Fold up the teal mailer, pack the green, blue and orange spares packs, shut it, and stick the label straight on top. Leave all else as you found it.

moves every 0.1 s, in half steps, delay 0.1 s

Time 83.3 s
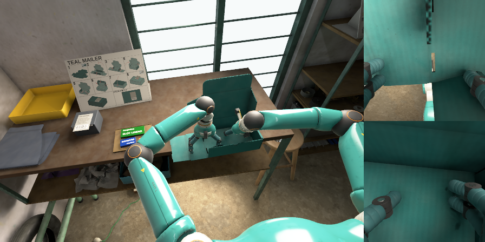C547 R548681397491585551595492530059t500462645i512538646m488538646e627628357 L511678371500599488600500503100t500560646i512442646m488442647e453631332

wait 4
Rm500502503 Lt500500499
L501502504t500499500
hold
hold
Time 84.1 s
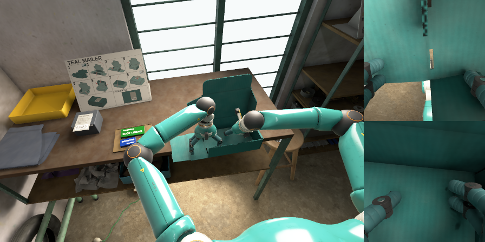C547 R548681397492585551595492529059t500462645i512538646m488538647e627628357 L511678371500599488600500504100t500559645i512442646m488442647e453631332

L498460504509486496500t500499500i500502500m500502500
L491420502520472490500t500490500i500511500m500510500
L465422493521468482500t500489500i500513500m500512500
L436450488520470473500t500490500i500513500m500512500
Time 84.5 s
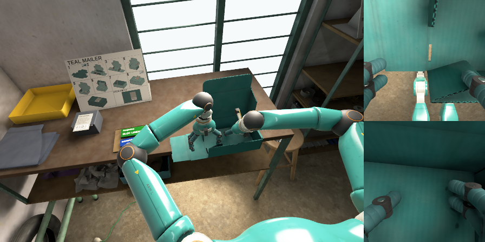C547 R548681397492585551595491529059t500462645i512538646m488538647e627628357 L510667370507600498598494516090t500554646i512448646m488447647e449627329

Rm500502502 L411488481524474472500t500494500i500512500m500512500e395496389
L398518474529476476500t500496500i500505500m500511500
Rt500492502 L393536470530476477500t500495500i500505500m500505500
L391542471530478477500t500493500i500505500m500505500
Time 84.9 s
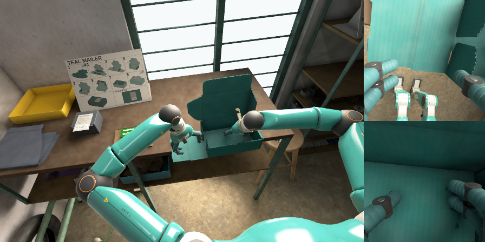C547 R548681397492585551595492529059t500462645i512538646m488538647e627628357 L491665365525595521590469532069t500546646i512460646m488461647e427625306

L393548473530478477500t500492500
Rt500491501 L399554475530480477500t500495500i500507500m500508500
L415564483526488475500i500501500m500501500
L431576494524498475500t500494499i500505499m500505499
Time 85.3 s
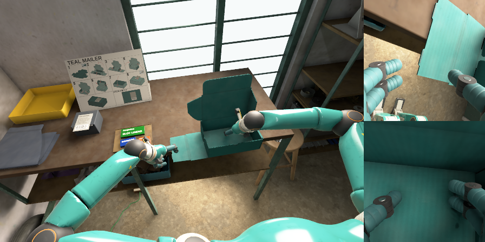C547 R548681397491585551595492530059t500462646i512538646m488538647e628628357 L469676359535582546577447535056t500539646i512465646m488465647e417618269

L455586503520502480500t500499500i500498500m500498500
L480592510516502485500
L519582516508502491500
Rt500491500 L546562518
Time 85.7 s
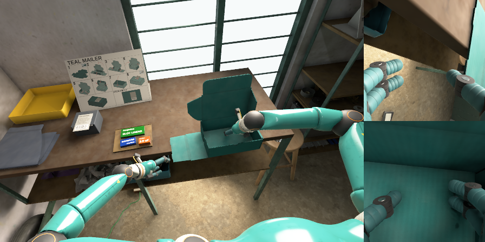C547 R548681397491585551595492530059t500462646i512538646m488538647e627628357 L462694360547569555568432526055t500537645i512465646m488465646e417617263

Rt500490500 L541534515
L516512508
Rm500501502
hold
